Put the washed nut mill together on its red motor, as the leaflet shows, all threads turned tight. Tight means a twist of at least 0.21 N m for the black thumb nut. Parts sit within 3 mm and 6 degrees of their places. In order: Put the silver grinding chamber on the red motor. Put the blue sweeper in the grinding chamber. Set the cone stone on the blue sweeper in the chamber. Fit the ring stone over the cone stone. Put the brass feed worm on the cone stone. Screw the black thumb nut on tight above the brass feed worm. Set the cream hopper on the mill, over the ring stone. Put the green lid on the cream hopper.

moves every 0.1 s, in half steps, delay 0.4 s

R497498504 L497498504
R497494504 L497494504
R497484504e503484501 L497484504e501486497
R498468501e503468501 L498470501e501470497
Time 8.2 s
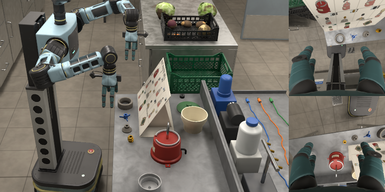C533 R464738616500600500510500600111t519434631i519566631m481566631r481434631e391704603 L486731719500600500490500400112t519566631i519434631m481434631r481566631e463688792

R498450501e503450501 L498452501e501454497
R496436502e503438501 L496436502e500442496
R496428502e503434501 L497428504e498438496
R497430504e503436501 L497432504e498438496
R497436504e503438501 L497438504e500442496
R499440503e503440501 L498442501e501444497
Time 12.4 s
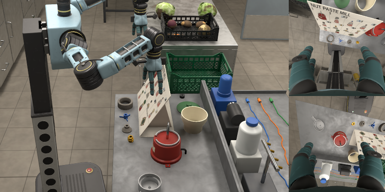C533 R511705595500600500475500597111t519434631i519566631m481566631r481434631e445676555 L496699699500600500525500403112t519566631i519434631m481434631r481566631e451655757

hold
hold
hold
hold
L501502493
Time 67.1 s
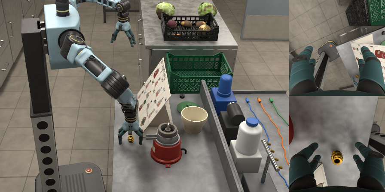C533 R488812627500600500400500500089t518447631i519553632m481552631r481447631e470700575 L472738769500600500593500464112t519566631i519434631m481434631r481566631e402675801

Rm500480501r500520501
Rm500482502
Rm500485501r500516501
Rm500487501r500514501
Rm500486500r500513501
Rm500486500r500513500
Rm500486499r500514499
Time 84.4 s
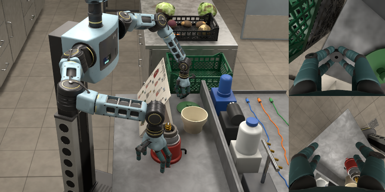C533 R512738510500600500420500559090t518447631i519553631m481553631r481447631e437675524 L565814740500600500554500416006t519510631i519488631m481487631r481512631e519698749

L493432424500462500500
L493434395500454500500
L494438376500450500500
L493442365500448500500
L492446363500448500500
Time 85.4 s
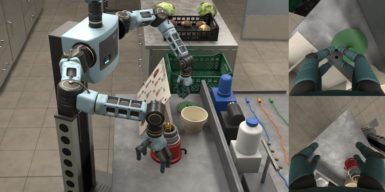C533 R512738509500600500420500559090t518447631i519553631m481553631r481447631e437675524 L563796712500600501583500445004t519509631i519488631m481488631r481511630e520690751

L492454388500446500500
L491456391500448500500
L493456390498448501500
L493456390498448501500
L493456387498448501500
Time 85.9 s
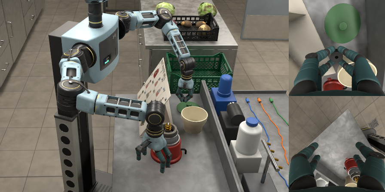C533 R512738509500600500420500559090t518447631i519553631m481553631r481447631e437675524 L562787689500600500597500477004t519509631i519488631m481488631r481511630e526689744

L493458387498448501500
L491458387498448501500e533494418
L488456386500446500500
L481454385499446498500
L474454385499448498500
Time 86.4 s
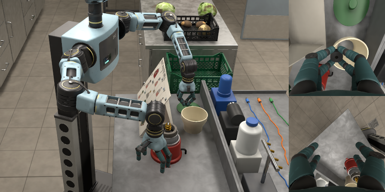C533 R512738509500600500420500559090t518447631i519553631m481553631r481447631e437675524 L561778667500600500599500512004t519509631i519488631m481488631r481511630e533689732

L465454385497448499500
L455450383498448501500
L441450384498448501500
L430450383498448501500
L419458385500450500500
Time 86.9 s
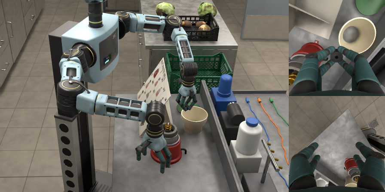C533 R512738509500600500420500559090t518447631i519553631m481553631r481447631e437675524 L558770645500600500589499545004t519509631i519488631m481488631r481511630e539688716

L412468384500454500500
L416482395500460500500e485498397
L427494412497468499500
L446502438497478499500
L467502465
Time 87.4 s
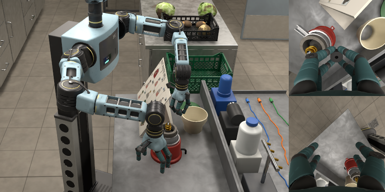C533 R512738509500600500420500559090t518447631i519553631m481553631r481447631e437675524 L546761622500600501569499573004t519509631i519488631m481488631r481511630e540687698

L483502486498494501500
L495500498t499496498i501506498m501506498r501496499
hold
hold
hold
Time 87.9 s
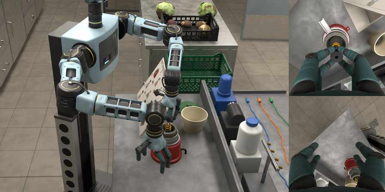C533 R512738509500600500420500559090t518447631i519553631m481553631r481447631e437675524 L534760607501600500555499584004t519509631i519488631m481488631r481511630e537687683

hold
Li501506498m501506498r501495498
hold
hold
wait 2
L500498504
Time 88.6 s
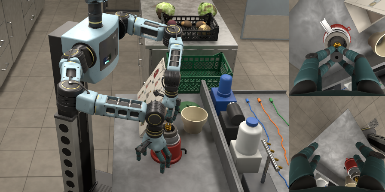C533 R512738509500600500420500559090t518447631i519553631m481553631r481447631e437675524 L534760607500600500554500584004t519509631i519489631m481488631r481511631e537688682

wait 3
L497504506
L493510508
L493516508
L495520507
L497522506
L497520504
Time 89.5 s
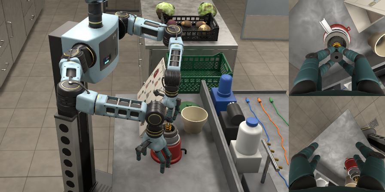C533 R512738509500600500420500559090t518447631i519553631m481553631r481447631e437675524 L534760607500600500554500584004t519509631i519489631m481488631r481511631e537688682

L499514503i501506498m501506498r501495499
Li501505498m501506498r501495499
L500504504i501505498m501506498r501495499
Li501506498m501506498r501496498
Li501506498m501506498r501496498
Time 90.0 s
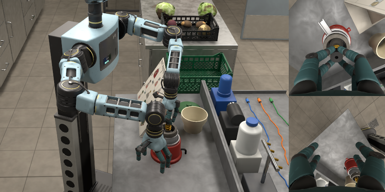C533 R512738509500600500420500559090t518447631i519553631m481553631r481447631e437675524 L533764608500600500554500584004t519509631i519489631m481488631r481511631e537689683

Li501506498m501506498r501496498
L500500504500508500500i501506498m501507498r501496499
L500500504500548500500i501506498m501507498r501496499
L500500504502594499500i501506497m501507497r501496498
L500502504502634499500i501506497m501506497r501496498
L498502505502654499500i501506497m501507497r501496498
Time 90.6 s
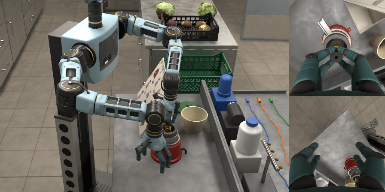C533 R512738509500600500420500559090t518447631i519553631m481553631r481447631e437675524 L533765608500600500554500584004t519508630i519489631m481488631r481510631e537690683

L498500505500662500500i501506498m501506497r501496498
L498500505500664500500i501506498m501506497r501496498
L498500505500664500500i501506498m501506497r501495498
L498500505500666500500i501505498m501506498r501495498
L498500505500666500500i501505498m501506498r501495498
